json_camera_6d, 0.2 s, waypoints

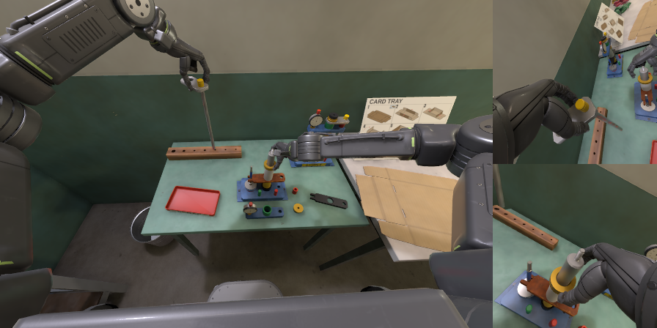R 104 -12 626, -29 61 74, -4 -78 62, 57, tips 13 5 105, 19 75 106, 5 73 105, -8 34 56, -17 33 50. L -142 -234 478, 0 64 77, -68 56 -47, 35, tips 13 -14 104, 19 -61 105, 6 -61 105, -8 -36 47, -18 -35 43. Base. Head -3 50. Camera 689, 0 -64 -77
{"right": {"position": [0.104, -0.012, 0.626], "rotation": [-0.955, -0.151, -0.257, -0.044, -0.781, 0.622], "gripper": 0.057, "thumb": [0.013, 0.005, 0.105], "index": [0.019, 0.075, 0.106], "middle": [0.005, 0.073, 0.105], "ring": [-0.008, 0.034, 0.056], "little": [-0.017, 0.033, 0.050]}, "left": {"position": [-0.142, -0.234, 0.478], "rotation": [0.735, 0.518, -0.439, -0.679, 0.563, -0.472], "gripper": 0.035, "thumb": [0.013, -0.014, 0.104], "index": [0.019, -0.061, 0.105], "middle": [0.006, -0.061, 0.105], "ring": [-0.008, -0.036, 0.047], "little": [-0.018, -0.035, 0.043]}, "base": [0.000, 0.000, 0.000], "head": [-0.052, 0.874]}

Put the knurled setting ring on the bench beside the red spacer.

{"right": {"position": [0.096, -0.004, 0.636], "rotation": [-0.954, -0.152, -0.260, -0.044, -0.784, 0.619], "gripper": 0.051, "thumb": [0.013, 0.007, 0.105], "index": [0.019, 0.073, 0.106], "middle": [0.005, 0.068, 0.105], "ring": [-0.008, 0.034, 0.056], "little": [-0.017, 0.033, 0.050]}, "left": {"position": [-0.142, -0.234, 0.477], "rotation": [0.735, 0.518, -0.438, -0.679, 0.563, -0.472], "gripper": 0.020, "thumb": [0.016, -0.053, 0.089], "index": [0.018, -0.042, 0.100], "middle": [0.004, -0.042, 0.097], "ring": [-0.008, -0.036, 0.047], "little": [-0.018, -0.035, 0.043]}, "base": [0.000, 0.000, 0.000], "head": [-0.051, 0.874]}
